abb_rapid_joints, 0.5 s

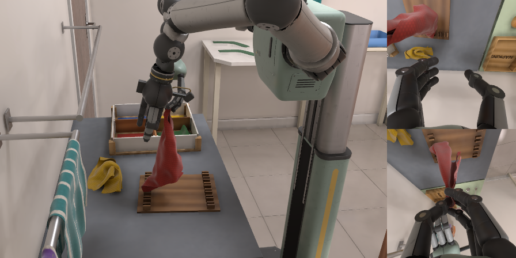R joints 93 28 -81 121 -65 0 12, 439 73 316, 8 54 -84, -99 15 0, 0, tips 0 -7 145, 23 -4 145, 0 10 149, -23 -4 144. L joints 132 44 -125 122 -63 10 70, 512 208 308, 24 -7 -97, 9 99 -4, 52, tips 0 36 145, 23 -34 147, 0 -34 147, -23 -34 147. Torso joints 800. Base. Camera 550 1211 800, -14 -89 -44, -99 15 3
T_ROB_R: MoveAbsJ [93.0,28.4,-81.1,120.5,-65.2,0.4,12.4], vmax, fine, tool0;
T_ROB_R: g_MoveTo 0.0;
T_ROB_R: Set_thumb [0.0,-7.2,145.5];
T_ROB_R: Set_index [23.0,-4.3,144.9];
T_ROB_R: Set_middle [0.0,10.4,148.8];
T_ROB_R: Set_ring [-23.0,-4.4,144.4];
T_ROB_L: MoveAbsJ [131.7,44.0,-125.2,122.4,-63.3,9.6,70.0], vmax, fine, tool0;
T_ROB_L: g_MoveTo 52.0;
T_ROB_L: Set_thumb [0.0,35.8,144.9];
T_ROB_L: Set_index [23.0,-33.7,146.7];
T_ROB_L: Set_middle [0.0,-33.9,146.7];
T_ROB_L: Set_ring [-23.0,-33.8,146.7];
Set_torso [800.4];
Set_base [0.0,0.0,0.0];

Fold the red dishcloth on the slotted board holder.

T_ROB_R: MoveAbsJ [97.4,26.1,-80.7,118.3,-70.3,6.3,12.7], vmax, fine, tool0;
T_ROB_R: Set_thumb [0.0,3.3,140.5];
T_ROB_R: Set_index [23.0,-4.1,145.0];
T_ROB_R: Set_middle [0.0,-1.3,144.4];
T_ROB_R: Set_ring [-23.0,-4.0,144.9];
T_ROB_L: MoveAbsJ [129.7,54.8,-123.9,128.1,-60.9,3.7,48.1], vmax, fine, tool0;
T_ROB_L: g_MoveTo 52.4;
T_ROB_L: Set_thumb [0.0,35.3,145.5];
T_ROB_L: Set_index [23.0,-33.8,146.6];
T_ROB_L: Set_middle [0.0,-34.5,146.6];
T_ROB_L: Set_ring [-23.0,-34.4,146.6];
Set_base [0.0,0.1,0.0];
